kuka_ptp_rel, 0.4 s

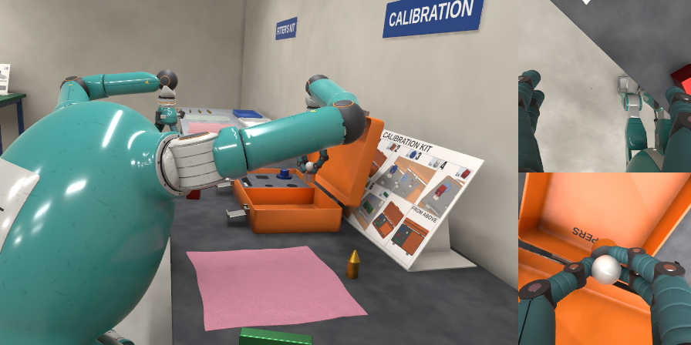R joints 126 69 -75 87 105 -100 -32, 565 -223 152, -1 0 -100, 18 98 0, 13, tips 0 -17 145, 12 12 146, -12 15 146. L joints 113 91 -63 114 -73 99 -38, 458 295 131, 0 0 -100, 0 -100 0, 126, tips 0 75 145, 12 -74 147, -12 -74 147. Torso joints 340. Base. Camera -490 -821 441, 78 58 -25, 61 -79 7

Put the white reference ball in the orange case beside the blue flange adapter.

R: PTP_REL {A1 3.06, A2 -18.31, A3 -2.25, A4 -22.99, A5 -2.77, A6 -0.35, A7 -4.77}
R: GRIP(0.0)
